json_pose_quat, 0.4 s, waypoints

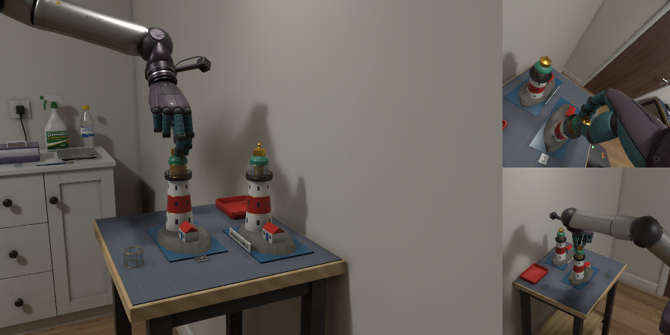R 616 39 188, 0 0 -100, 11 -99 0, 11, tips 22 34 124, 25 57 125, 7 63 125, -10 43 56, -22 42 51. Base. Camera 469 -853 346, 31 92 -22, 95 -32 1
{"arm": {"position": [0.616, 0.039, 0.188], "rotation": [0.001, 0.999, 0.053, -0.001], "gripper": 0.011, "thumb": [0.022, 0.034, 0.124], "index": [0.025, 0.057, 0.125], "middle": [0.007, 0.063, 0.125], "ring": [-0.010, 0.043, 0.056], "little": [-0.022, 0.042, 0.051]}, "base": [0.000, 0.000, 0.000]}

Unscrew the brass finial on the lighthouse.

{"arm": {"position": [0.613, 0.041, 0.188], "rotation": [-0.002, 0.995, 0.101, 0.000], "gripper": 0.001, "thumb": [0.011, 0.062, 0.111], "index": [0.021, 0.043, 0.118], "middle": [0.005, 0.045, 0.116], "ring": [-0.010, 0.044, 0.056]}}
